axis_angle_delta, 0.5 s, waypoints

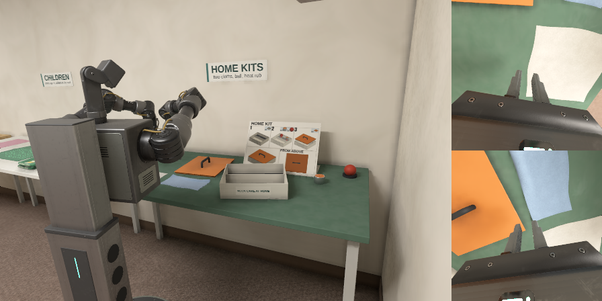R 578 -35 110, -1 0 -100, -96 30 1, 22. L 636 146 110, 0 0 -100, -95 30 0, 22. Base. Camera -800 -735 594, 92 28 -29, 27 -96 -5

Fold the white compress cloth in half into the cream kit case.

right position: 2.3 6.5 0.2; rotation: 0.00 -0.19 -0.98 2.1
left position: 3.0 6.2 0.2; rotation: -0.01 0.07 -1.00 2.0
base: 0.0 0.0 0.0
